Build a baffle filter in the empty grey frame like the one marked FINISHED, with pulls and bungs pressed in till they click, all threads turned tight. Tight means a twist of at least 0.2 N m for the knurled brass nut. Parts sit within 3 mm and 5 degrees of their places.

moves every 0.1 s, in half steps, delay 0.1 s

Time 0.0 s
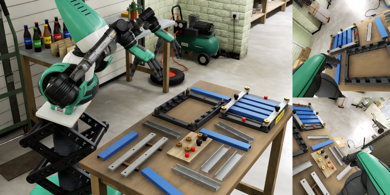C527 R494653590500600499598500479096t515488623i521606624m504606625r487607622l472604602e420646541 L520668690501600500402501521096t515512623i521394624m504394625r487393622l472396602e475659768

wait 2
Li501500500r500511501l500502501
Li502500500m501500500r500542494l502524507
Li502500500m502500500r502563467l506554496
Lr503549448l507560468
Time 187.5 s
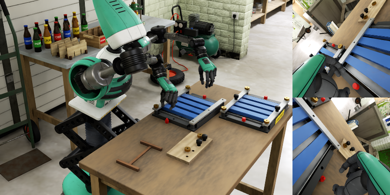C527 R519713637482596477577499436018t515524624i515570625m506544574r490540566l479539560e482637589 L573710693505600494457508590034t515478624i524429625m506429625r490460566l478461560e515673788

R500520500
R500524500
R498522501
R498522501
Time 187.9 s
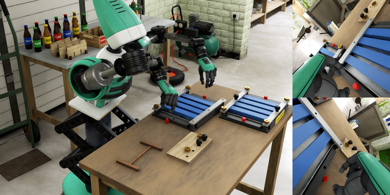C527 R519718637482596477577499436018t515524625i515570625m506544574r490540566l479539560e484640590 L573710693505600494457508590034t515478624i524429625m506429625r490460566l478461560e515673788

R500522500
R500522500
R500518500
R500510500
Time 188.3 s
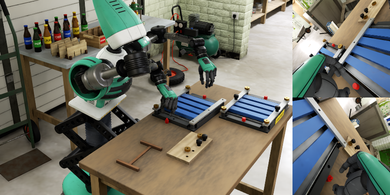C527 R519722637482596477577499436018t515524625i515570625m506544574r490540566l479539560e486641591 L573710693505600494457508590034t515478624i524429625m506429625r490460566l478461560e515673788

hold
hold
R499512498
R501524497
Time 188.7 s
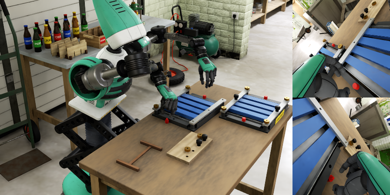C527 R519724637482596477577499436018t515524625i515570625m506544574r490540566l479539560e486643591 L573710693505600494457508590034t515478624i524429625m506429625r490460566l478461560e515673788

R501530497
R499530498e508508507
R498524501
R500516500t500504500i500497500
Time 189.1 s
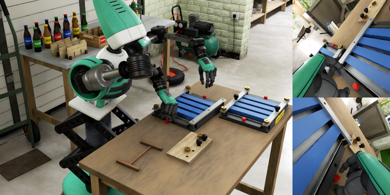C527 R519730637482596477577500436018t515524625i515570625m506544574r490540566l479539560e488644592 L573710693505600494457508590034t515478624i524429625m506429625r490460566l478461560e515673788

R500510500t500510500i501492500
R500508500t500507500i501492500
Rt500506499i500494499m500500499r500500499l500500499
Rt500501500i500498500m500501500l501500500
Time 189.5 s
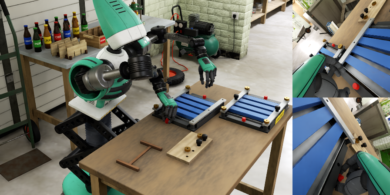C527 R519732637482596477577499436007t515531625i516563626m506543574r490540566l479539560e489646592 L573710693505600494457508590034t515478624i524429625m506429625r490460566l478461560e515673788

Rt500502499i500497499
Rt500506498i501493498m500500499r500500499l500500499
Rt501511497i502489497m500500497r500500497l500500497
Rt501512496i502488496
Rm500500497r500500497l501500497
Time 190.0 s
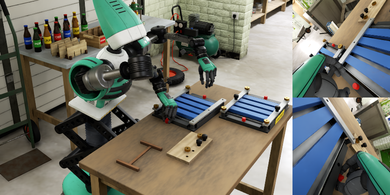C527 R519732637482596477577499436005t515533624i516561625m506544573r490540564l479539558e489646592 L573710693505600494457508590034t515478624i524429625m506429625r490460566l478461560e515673788

Rt501511497m500500497r500500497
R498494501t501509498i501491498m500500497l501501498
R498488501t500505499i500495499m500500497r500500497l500500498
R500482500m500500497l500500498
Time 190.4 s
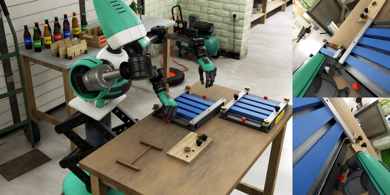C527 R519732637482596477577499436005t515533624i516561625m506544568r491540560l480540555e489645592 L573710693505600494457508590034t515478624i524429625m506429625r490460566l478461560e515673788

R500476500m500500497r499501498l500501499
R500470500l500501499
R500468500
R500478500r500502500
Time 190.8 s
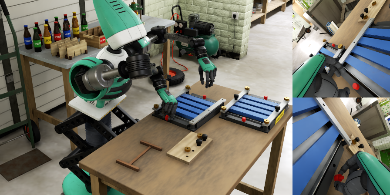C527 R519727637482596477577499436005t515532624i515561625m506544565r490540558l479540553e487644591 L573710693505600494457508590034t515478624i524429625m506429625r490460566l478461560e515673788

hold
hold
hold
R501500497502498499500
R501500493508496498500
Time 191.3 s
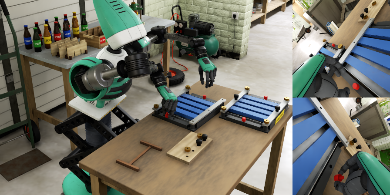C527 R519724637482596477577499436005t515532624i515561625m506544565r490542558l479540553e486642591 L573710693505600494457508590034t515478624i524429625m506429625r490460566l478461560e515673788

R500498487515494494500
R501498481522490491500
R504500478528488488500e445504434
R502500474529488487500
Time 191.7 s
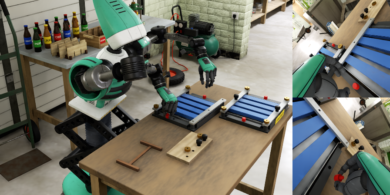C527 R520724635487598486580503441005t515532624i515561625m506544565r490542558l479540553e481643582 L573710693505600494457508590034t515478624i524429625m506429625r490460566l478461560e515673788

R502500474531486486500
R502502474531486486500
R502502474531486486500
R504500473531486486500
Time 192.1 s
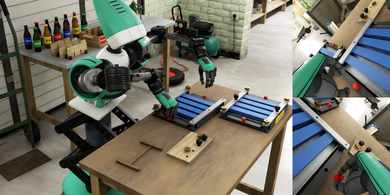C527 R521725630497600508586507450005t515532624i515561625m506544565r490542558l479540553e465648566 L573710693505600494457508590034t515478624i524429625m506429625r490460566l478461560e515673788

R504502473531486486500
R505502475533486485500
R503502476533486485500e407542470
R502504474531488486500t501506498i501494498
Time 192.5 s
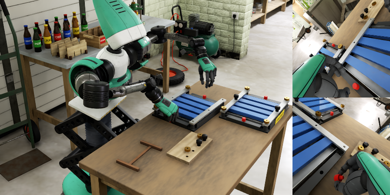C527 R523725625506594535593508463005t515532624i515561625m506544565r490542558l479540553e441660554 L573710693505600494457508590034t515478624i524429625m506429625r490460566l478461560e515673788

R505504475531488486500
R505506475531486486500
R505506475531486486500
R505506475531486486500t501506499
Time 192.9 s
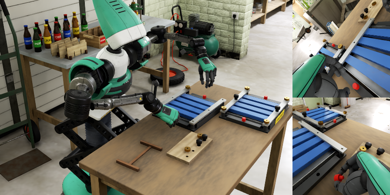C527 R523726621509584553596506473005t515532624i516561625m506544565r490542558l479540553e429666552 L573710693505600494457508590034t515478624i524429625m506429625r490460566l478461560e515673788

R504510478529488487500
R504510482525490487500
R503510489518494491500
R503512494509496495500
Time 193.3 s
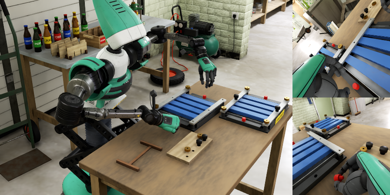C527 R524728618511569571599502483006t515532624i516561625m506544565r490542558l479540553e422671552 L573710693505600494457508590034t515478624i524429625m506429625r490460566l478461560e515673788

R501516497504498498500
R500518500
R498516501
R498512501
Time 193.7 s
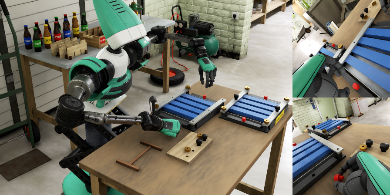C527 R525731617511566574599500485006t515532624i516561625m506544565r490542558l479540553e423673552 L573710693505600494457508590034t515478624i524429625m506429625r490460566l478461560e515673788

R498508501
R500504500
R500502500
Rt501505499i501496499
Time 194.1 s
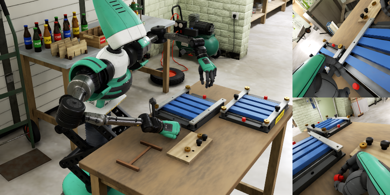C527 R525733617511566574599500485006t515532624i516561625m506544565r490542558l479540553e423674552 L573710693505600494457508590034t515478624i524429625m506429625r490460566l478461560e515673788

Rt500502500i500499500
Rt500499500i500501500
Rt500499500i500501500
Rt500498500i500502500
